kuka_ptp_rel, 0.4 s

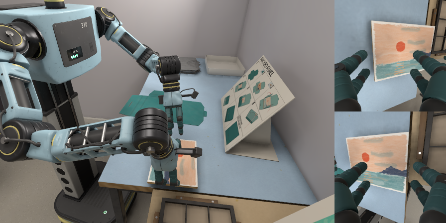R joints 41 34 -22 79 66 -96 98, 560 -247 100, 10 43 -90, 18 -89 -41, 75, tips 19 -46 131, 19 45 131, -19 45 131, -19 -45 131. L joints 51 6 -55 84 -137 83 -19, 527 -77 101, 26 -35 -90, 18 -90 40, 75, tips 19 45 131, 19 -46 131, -19 -45 131, -19 45 131. Torso joints 752. Base. Camera 647 -605 532, -23 80 -56, 95 30 3

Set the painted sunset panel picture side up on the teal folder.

R: PTP_REL {A1 4.64, A2 -4.50, A3 -3.82, A4 -12.81, A5 -1.42, A6 -1.16, A7 -5.31}
R: GRIP(75.1)
L: PTP_REL {A1 0.42, A2 -2.94, A3 0.63, A4 -10.79, A5 5.27, A6 -2.71, A7 -7.19}
